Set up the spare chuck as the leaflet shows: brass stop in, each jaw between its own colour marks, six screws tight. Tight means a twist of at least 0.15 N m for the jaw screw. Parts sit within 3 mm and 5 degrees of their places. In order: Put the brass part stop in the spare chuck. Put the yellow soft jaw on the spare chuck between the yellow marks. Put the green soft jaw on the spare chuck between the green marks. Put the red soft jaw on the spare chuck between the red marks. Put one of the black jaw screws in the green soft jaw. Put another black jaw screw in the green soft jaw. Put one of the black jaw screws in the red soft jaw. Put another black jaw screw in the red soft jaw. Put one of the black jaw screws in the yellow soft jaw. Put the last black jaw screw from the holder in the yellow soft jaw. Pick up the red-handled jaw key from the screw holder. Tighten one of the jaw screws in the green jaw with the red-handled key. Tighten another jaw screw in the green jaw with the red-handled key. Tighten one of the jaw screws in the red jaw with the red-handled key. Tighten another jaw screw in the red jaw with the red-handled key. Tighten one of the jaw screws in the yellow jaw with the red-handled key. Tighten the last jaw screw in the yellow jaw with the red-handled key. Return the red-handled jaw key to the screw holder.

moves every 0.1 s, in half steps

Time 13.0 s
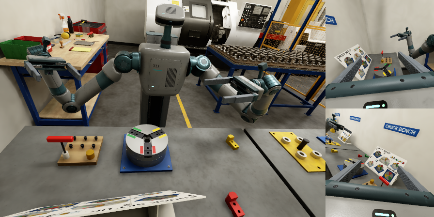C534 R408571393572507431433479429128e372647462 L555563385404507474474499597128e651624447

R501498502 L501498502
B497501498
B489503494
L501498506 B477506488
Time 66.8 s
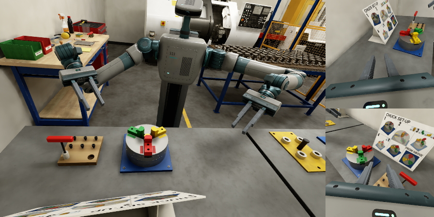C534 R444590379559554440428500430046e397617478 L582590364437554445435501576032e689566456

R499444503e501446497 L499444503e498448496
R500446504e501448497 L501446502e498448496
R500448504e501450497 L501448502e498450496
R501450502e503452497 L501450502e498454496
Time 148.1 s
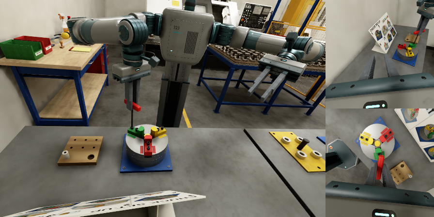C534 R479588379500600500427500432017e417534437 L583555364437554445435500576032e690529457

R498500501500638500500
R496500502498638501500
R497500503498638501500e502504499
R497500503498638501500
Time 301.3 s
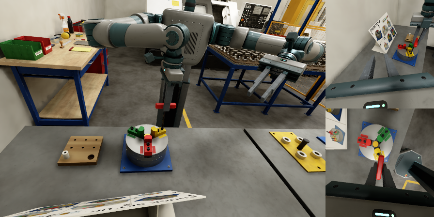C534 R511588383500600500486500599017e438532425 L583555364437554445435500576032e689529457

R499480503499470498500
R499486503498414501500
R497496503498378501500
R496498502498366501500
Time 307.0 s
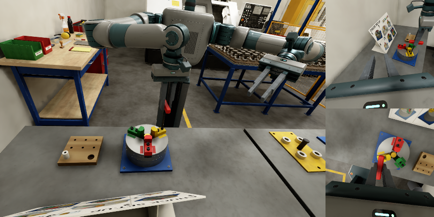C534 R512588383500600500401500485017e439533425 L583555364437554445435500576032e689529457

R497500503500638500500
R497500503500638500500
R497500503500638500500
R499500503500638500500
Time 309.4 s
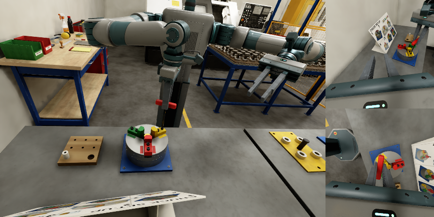C534 R512586383500600500472500404017e439531425 L583555364437554445435500576032e690529457

R497498503500362500500
R499498503499362498500
R499498503500364500500
R499498503500364500500
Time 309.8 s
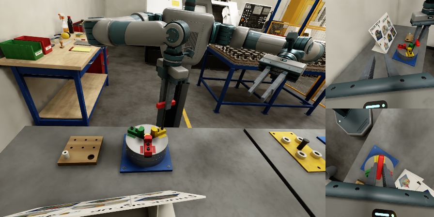C534 R512586383500600500560500420017e438531425 L583555364437554445435500576032e690529457

R497498503500362500500
R497498503500362500500
R497498503500362500500
R497498503500362500500
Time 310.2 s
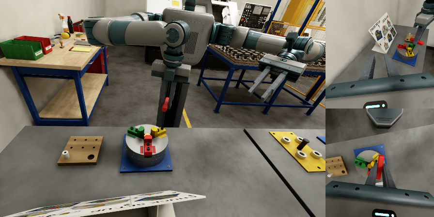C534 R512586383500600500599500489017e439530425 L583555364437554445435500576032e690529457

R499498503499362498500
R499498503499370498500
R496498502498408501500
R496498502498452501500
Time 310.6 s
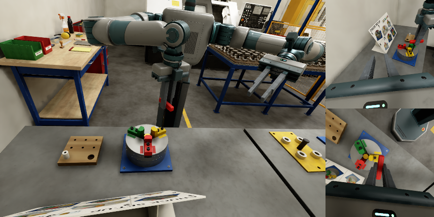C534 R512586383500600500580500560017e438530425 L583555364437554445435500576032e690529457

hold
R499498503500496500500
hold
hold
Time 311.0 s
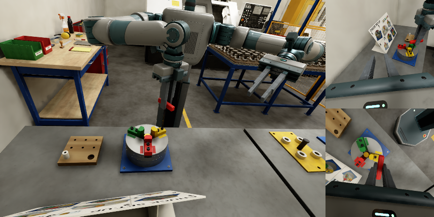C534 R512586383500600500575500566017e439530425 L583555364437554445435500576032e690529457

R497502503
R497504503
R497508503
R497510503499508498500
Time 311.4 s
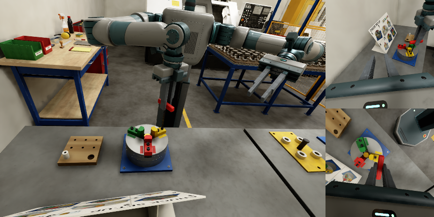C534 R512587383500600500575500566017e438530425 L583555364437554445435500576032e690529457

R499508503499546498500
R499504503500590500500
R499500503502622499500
R499500503502634499500
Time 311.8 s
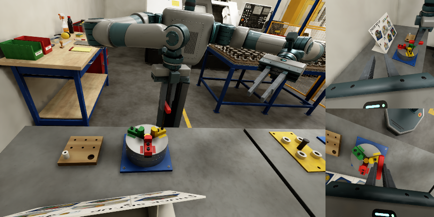C534 R512588383500600500596500529017e438532425 L583555364437554445435500576032e689529457

R499500503500636500500
R499500503500636500500
R499500503500638500500
R499500503499638498500
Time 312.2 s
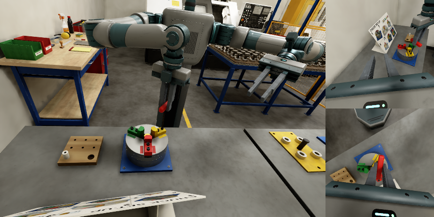C534 R512588383500600500581500442017e439532425 L583555364437554445435500576032e689529457

R499500503499638498500
R499500503499638498500
R499500503500638500500e504498498
R499500503502638499500
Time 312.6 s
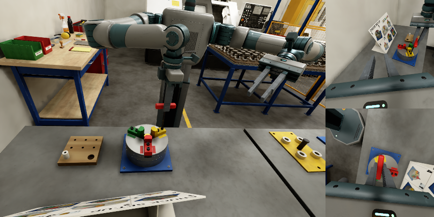C534 R512588383500600500512500401017e439533425 L583555364437554445435500576032e689529457

R497500503500638500500
R497500503499638498500
R497500503500638500500
R496500502502638499500
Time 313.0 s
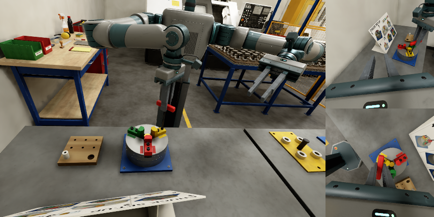C534 R512588383500600500436500423017e438533425 L583555364437554445435500576032e689529457

R497500503502638499500
R497500503500638500500
R497500503500638500500
R497500503500638500500
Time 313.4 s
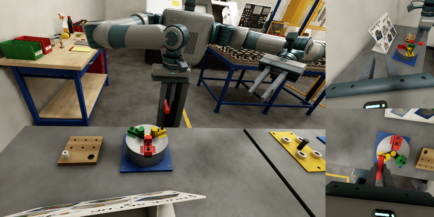C534 R511588383501600500400500495017e438534425 L583555364437554445435500576032e689529457

R497500503502638499500
R499500503502638499500
R499500503502638499500
R499500503503638501500
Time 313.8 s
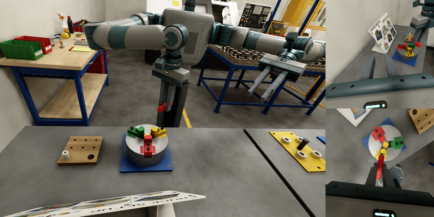C534 R511588383501600500429501570017e438535425 L583555364437554445435500576032e689529457

R500498504501638502500
R500498504500630500500
R498490505500592500500
R497482503502540499500e500482500
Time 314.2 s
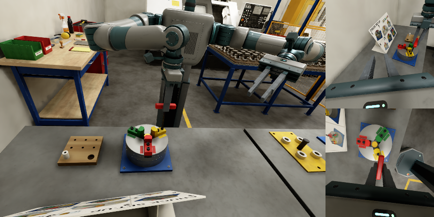C534 R511588383500600500489500599017e439535425 L583555364437554445435500576032e689529457

R497480503502470499500e499466498
R499484503500414500500
R499494503499378498500
R498496501499366498500
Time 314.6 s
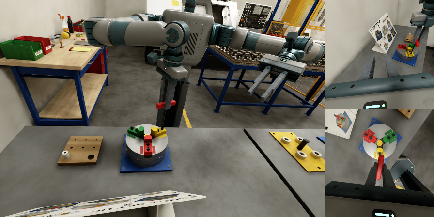C534 R512586383500600500452500588017e438531425 L583555365437554445435501576032e689530457

R498498501499364498500
R497500503497364499500
R497498503497362499500
R497498503498362501500
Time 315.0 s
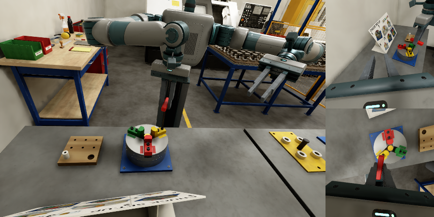C534 R511586383501600500403501526017e438531425 L582555364437554445435500576032e689530457

R499498503500362500500
R499498503500362500500
R499498503500362500500
R499498503499362498500
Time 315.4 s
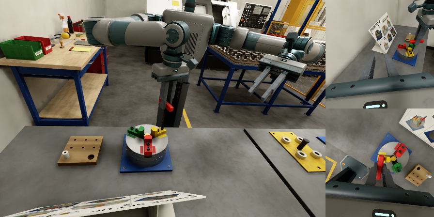C534 R512586383500600500422500438017e438531425 L583555364437554445435500576032e689530457

R499498503499362498500
R497498503499362498500e504494498
R497498503500362500500
R497498503498362501500
